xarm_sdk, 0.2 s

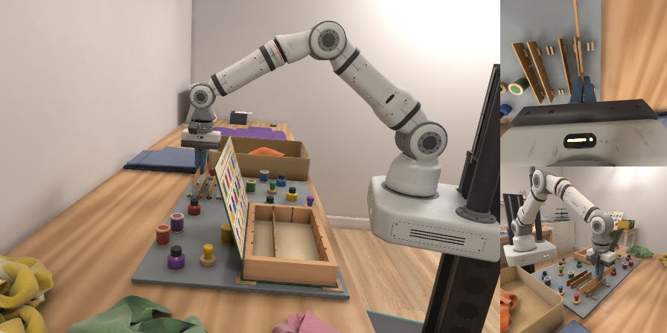R 685 168 79, 0 1 -100, 97 24 1, 2. Camera 286 1101 402, 24 -93 -29, -96 -27 7
arm.set_servo_cartesian([684.8, 167.6, 79.3, 179.7, -0.2, 103.7])
arm.set_gripper_position(15)

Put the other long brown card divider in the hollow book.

arm.set_servo_cartesian([639.3, 155.5, 88.7, 180.3, -0.3, 104.2])
arm.set_gripper_position(0)
